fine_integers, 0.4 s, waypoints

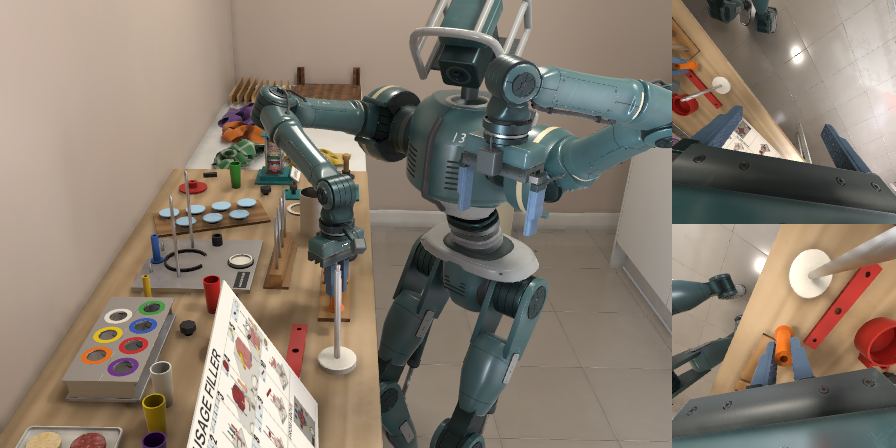R 416 -3 113, 0 0 -100, 100 -2 0, 19. L 400 338 389, 0 0 -100, 0 100 0, 110. Base. Camera 1225 862 826, -61 -66 -43, -73 68 1
41620,-325,11291,-22397,-22011,-58,1911,40043,33759,38877,-6,-31407,10,11000,0,0,0

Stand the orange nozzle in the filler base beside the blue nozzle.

41993,-2295,20926,-22273,-22186,3,4,40034,33763,38851,-5,-31409,10,11000,-5,-6,0
